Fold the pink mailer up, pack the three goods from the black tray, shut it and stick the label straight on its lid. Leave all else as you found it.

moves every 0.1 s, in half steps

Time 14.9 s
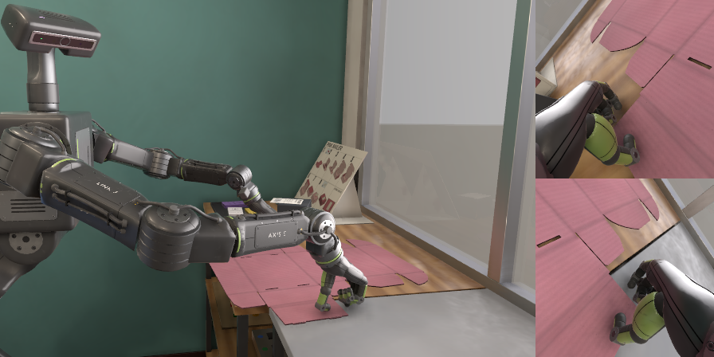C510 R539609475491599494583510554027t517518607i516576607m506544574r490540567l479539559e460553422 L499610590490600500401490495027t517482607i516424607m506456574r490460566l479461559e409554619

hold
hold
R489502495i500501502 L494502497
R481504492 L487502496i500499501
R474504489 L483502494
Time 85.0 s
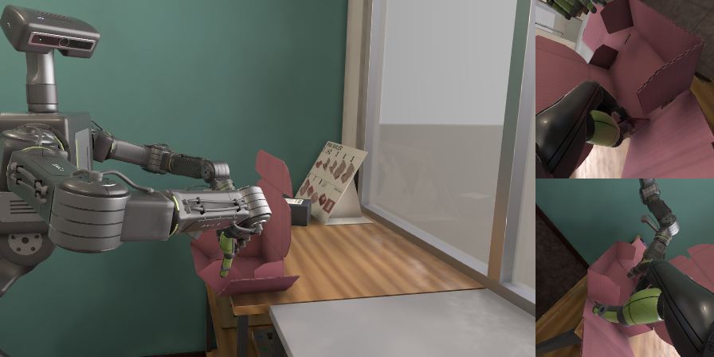C510 R482584481507593536459470586038t558531620i518614619m505553608r490540586l478538569e443536390 L483598550537592508475501597000t517461624i519449626m506455562r490457555l478458550e407550622

Rt518577454i509537475m499602515r491592534l483565537
Rt489561460i507520483m501579487r494592503l481580511
Rt481535476i504510490l487557490
Rt488513492m500510491l496526483
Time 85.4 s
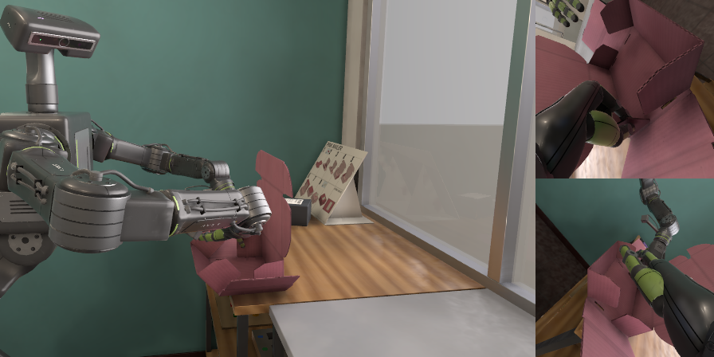C510 R482584481507593536459470586029t562600575i526642598m504647609r482635606l460614594e443536390 L483598550537592508475501597000t517461624i519449626m506455562r490457555l478458550e407550622

Rt493503500m500506493r500508492l500509491
R498510500t497501501m500505494r500506494
R498530498500498500500
R496544499e505508505
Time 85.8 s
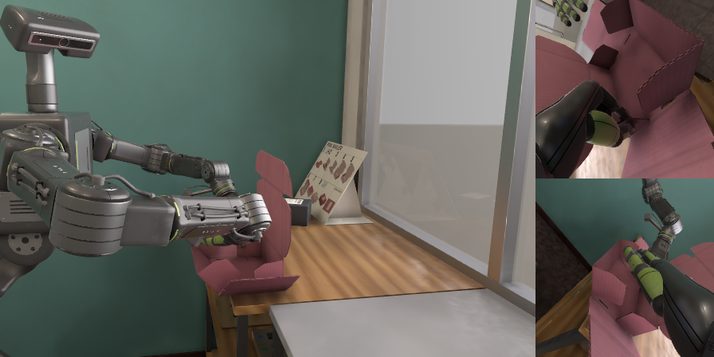C510 R482589481507593536458469586030t556604575i527644596m504653602r482644598l460623585e443537390 L483598550537592508475501597000t517461624i519449626m506455562r490457555l478458550e407550622

R496546499r500501499e503510504
R496544499 Lt506482493
R498540498500498500500
R502530498
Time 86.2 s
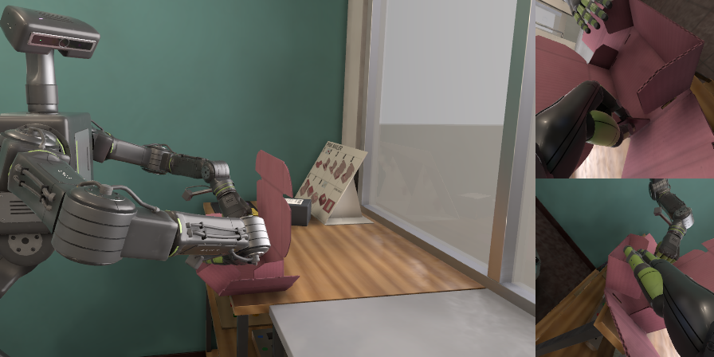C510 R482598481506593536458469585030t556604575i527644596m504653602r482645597l460623585e444540391 L483598550537592508475501597000t517461624i519449626m506455562r490457555l478458550e407550622

R504522501
R509514505
R515504506
R519502504
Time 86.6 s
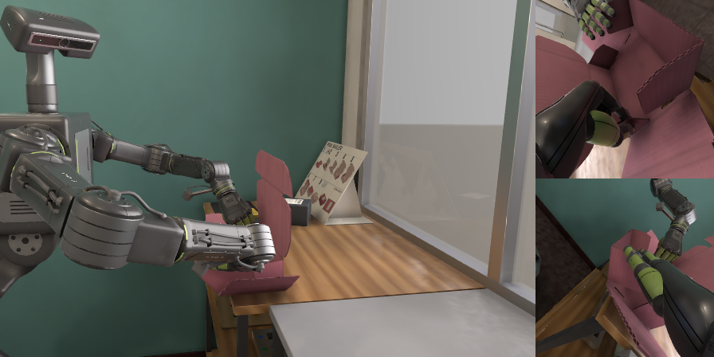C510 R485601481506593537458469585030t556604575i527644596m504653602r482645597l460623585e445542393 L483597550537592508475501597000t517461624i519449626m506455562r490457555l478458550e407550622

R519502506
R519502506
R519504506
R519506508i500499501
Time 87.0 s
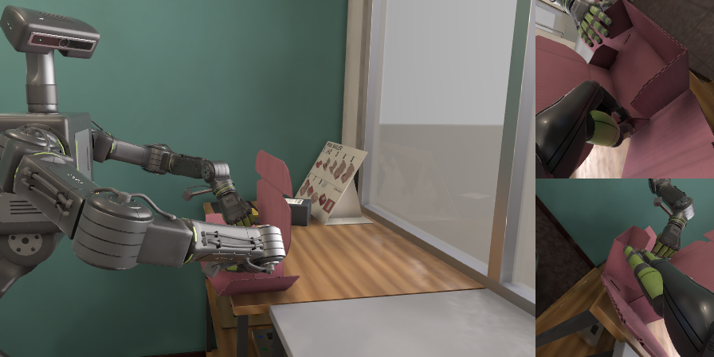C510 R489602483506593537458469585030t557604574i527644596m504653602r482645597l460623585e448544396 L483597550537592508475501597000t517461624i519449626m506455562r490457555l478458550e407550622

R519508506
R517508506t499500500
R517510506
R517512504
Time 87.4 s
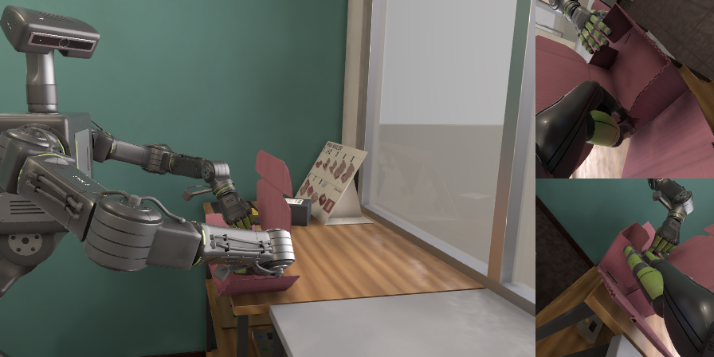C510 R493603483506593537458469585030t556604574i526644596m504653602r482645597l460623585e450545400 L483597550537592508475501597000t517461624i519449626m506455562r490457555l478458550e407550622

R515514504498500500500t498501500e512500517
R510514503497500504500
R502516502494500515500
R494518499491500523500i502499502
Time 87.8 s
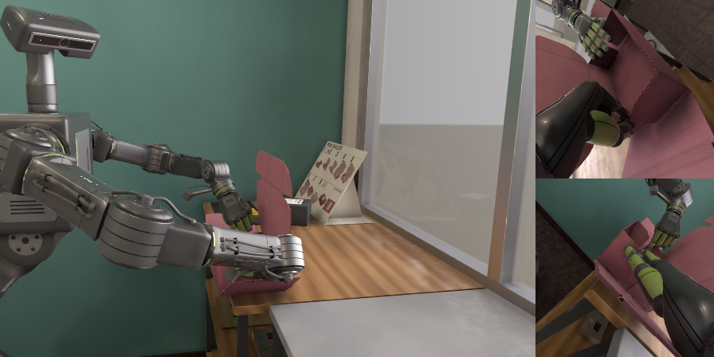C510 R496606484500593536460467585029t556604574i526644596m504653602r482645597l460623585e453546404 L483597550537592508475501597000t517461624i519449626m506455562r490457555l478458550e407550622

R490516499491500525500
R490514499492500519500i502498503
Rt499500500i502498502
hold
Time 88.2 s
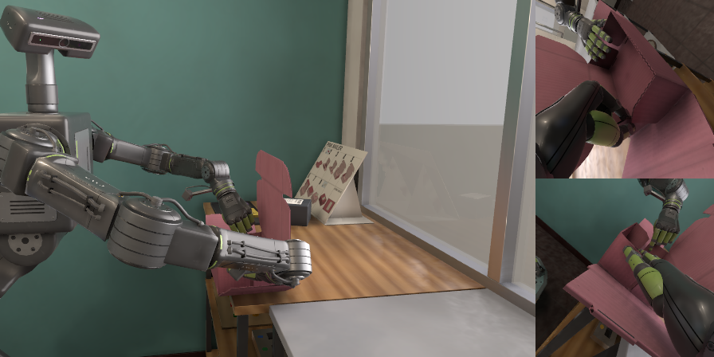C510 R494607484487593533464464586031t556603575i526645596m504653602r482645597l460625583e455548408 L483598550537592508475501597000t517461624i519449626m506455562r490457555l478458550e407550622

Rt498501499i502498502 Lt507482493i501518492
Ri502497503
Rt497501499l499497503
Rl499497504 Li503516494
Rt497501500 L498502502t504491497i501508497
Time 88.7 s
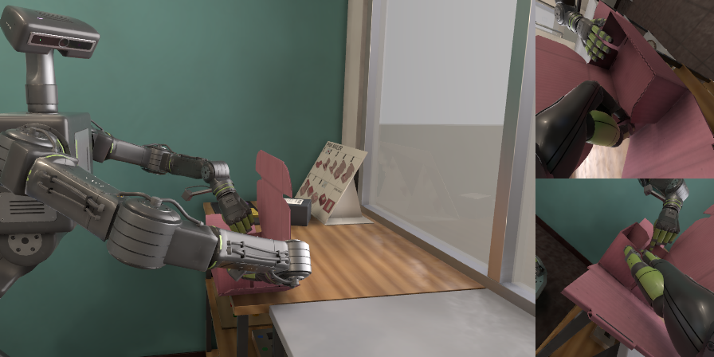C510 R494607484488593534464464586029t556603574i527643597m504653602r482645597l460625583e455548408 L483598550537593508475501597000t516461624i517448626m506455562r490457555l478458550e407550622

Rt496502500 L498498502t500501500i500501500
Ri501499502l500496505 L500496502t500502500i500498500
Rt497502500l500495506 Lt501503500i499493501
Ri500499501 Lt500509499i498486499m500501503r500501502l500501501
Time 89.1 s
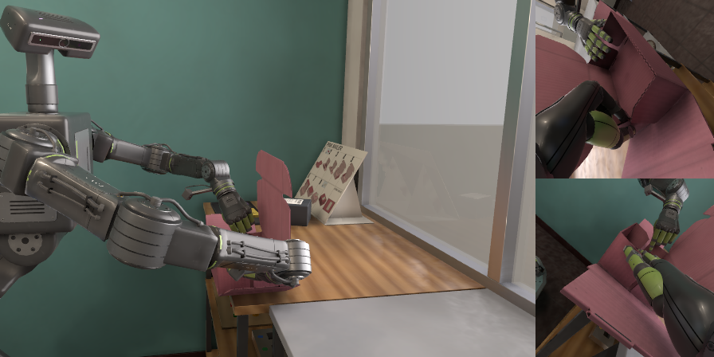C510 R494607484488593534464464586030t556604575i527644597m504653602r482645597l460624584e455548408 L483597550536593508475501597000t516465624i516447626m506455562r490457555l478458550e407550622

Ri501499501 Lt500513500i498479499m500502507r500504504l501502505
Rt496502500l500496505 Lt499509500i499486499r500501505l500502504
Rt498501500i501499501 Lt500503500i500494499m500500503r500501503l501502506
Rl500495505 Lt500499500i500502500m500500502r500500506
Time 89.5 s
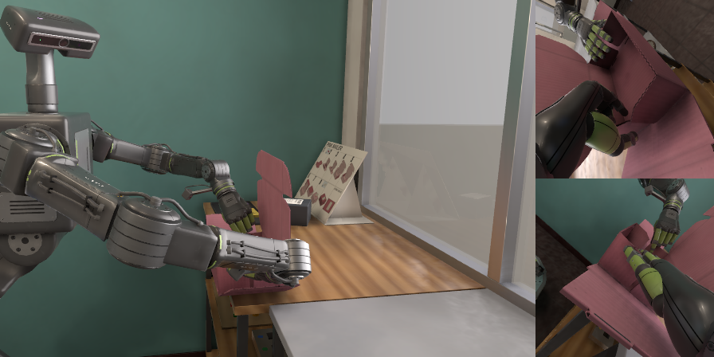C510 R494607484488593534463464586029t556604575i527643597m504653602r482645597l460624584e455548408 L483597550537593508475501597015t516474624i515431625m507457569r490459561l478461556e407550622

R496512497t497502500l500494506 Lm500500502l501500504
Ri500499501 Lr500501504l500500502e495528493
Rt498501499 Lm500500502r500500502e490550485
Rt497501500 L498500498m500500502l500500501e489554481
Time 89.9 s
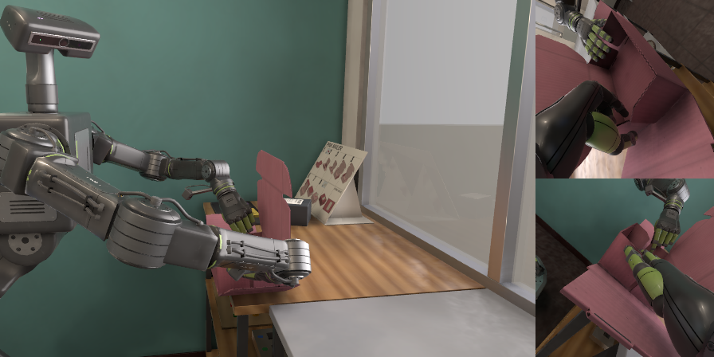C510 R494607484488593534463464586029t556604574i527643597m504653602r482645597l460622586e455547408 L483597550537593508475501597014t516474624i515433625m507457571r490460565l478461559e406556620

Rl501496504 Lm500500502e493550479
Lm500500502e493552477
Rl501497503 Le494552472
Rl500498503 Lm500499502e494552469
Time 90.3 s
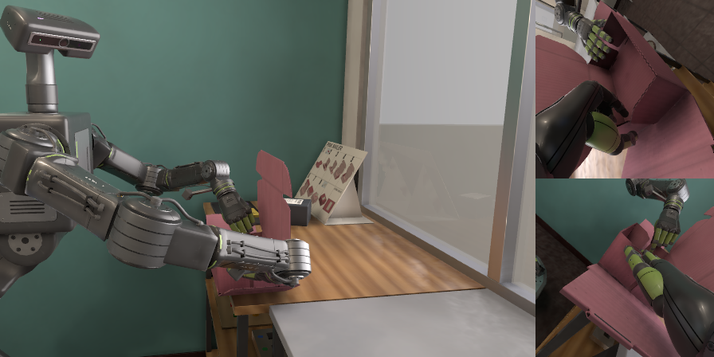C510 R494607484488593534464464586029t556604574i527643597m504653602r482645597l460621586e455548408 L483597550537593508475501597014t516474624i515433625m507457573r490460566l478461560e404567615

Le495552464
Rt496501500l500498503 Le497552458
L498492498t500505500i500494500e498546458
L485452496t500513500i500487500e509516479
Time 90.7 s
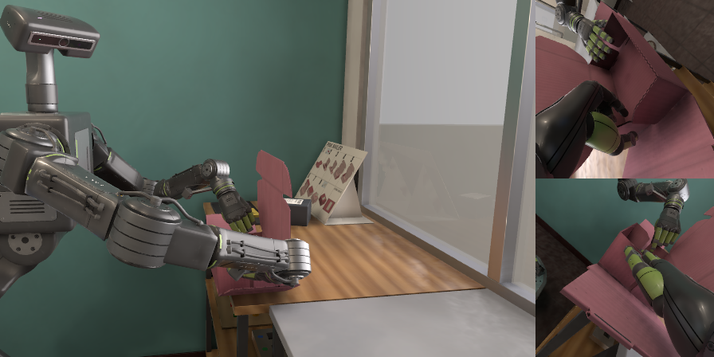C510 R494607484488593534463464586029t555604574i527643597m504653602r482645597l460623584e455547408 L483596550537593508475502597018t515476624i515430625m507456574r490460566l478461560e403578607

Rt496502500i501500501 L471406496498498500500
Rt498501500 L460394519486490500500
Rt496502500i501499501l500496505 L454408550472478500500
Ri501499501 L456440576457468498500
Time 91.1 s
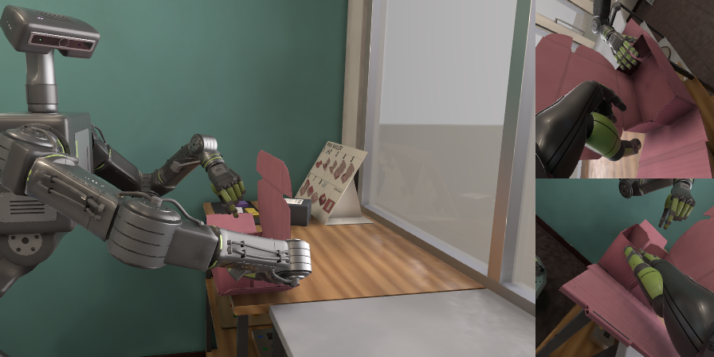C510 R494607484488593534463464586030t556604575i526645596m504653602r482645597l460624584e455547408 L474575557537593499464516592033t515486624i515420625m507456574r490460566l478461560e400574612

Ri501498503 L459466590449464497500e383516533
Rt498501499i502498502l500496504 L460480598447462497500e373522519
Rt498502498i502499500l500496504 L460486596447460497500e377524502
L461506590449460493500e380540473
